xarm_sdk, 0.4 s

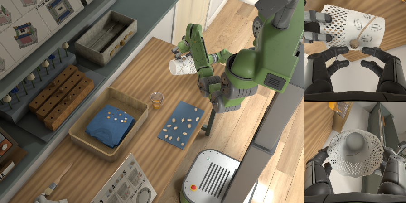R 437 -246 161, 57 81 14, -49 20 85, 112, tips 19 -65 147, 18 63 147, -18 64 147, -18 -62 147. L 487 -214 238, 27 -20 -94, 57 82 -1, 28, tips 18 22 131, 18 -22 131, -18 -22 130, -18 21 131. Base. Camera -22 1138 1606, 28 -55 -78, -87 -49 3
right.set_servo_cartesian([436.9, -246.5, 161.5, 80.6, 30.6, 139.9])
right.set_gripper_position(755)
right.move_thumb(18.8, -64.5, 147.0)
right.move_index(18.4, 63.5, 147.1)
right.move_middle(-18.4, 63.5, 147.0)
right.move_ring(-18.4, -62.5, 147.1)
left.set_servo_cartesian([486.7, -213.6, 238.2, -179.3, 20.0, 145.3])
left.set_gripper_position(189)
left.move_thumb(18.3, 21.8, 130.9)
left.move_index(18.4, -22.3, 130.9)
left.move_middle(-18.4, -21.7, 130.5)
left.move_ring(-18.4, 21.4, 130.7)
base.move(0.0, 0.0, 0.0)

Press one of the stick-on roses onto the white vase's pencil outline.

right.set_servo_cartesian([437.0, -246.1, 161.9, 80.4, 30.6, 139.8])
right.set_gripper_position(654)
right.move_thumb(18.3, -33.6, 150.0)
right.move_index(19.4, 22.5, 148.1)
right.move_middle(-17.4, 24.6, 148.0)
right.move_ring(-17.4, -26.5, 148.0)
left.set_servo_cartesian([495.3, -201.3, 239.4, -179.3, 19.9, 145.3])
left.set_gripper_position(192)
left.move_thumb(18.3, 21.8, 130.8)
left.move_index(18.4, -22.5, 130.3)
left.move_middle(-18.4, -21.7, 130.1)
left.move_ring(-18.4, 21.5, 130.8)
base.move(-0.1, 0.0, 0.0)
